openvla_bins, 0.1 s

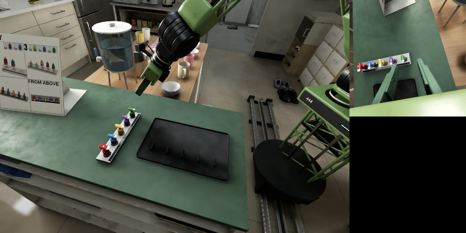R -126 -101 612, -57 50 66, 23 -67 71, 45. Base. Camera 497, 4 -72 -69

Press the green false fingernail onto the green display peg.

131 126 126 128 126 129 111 128 128 128
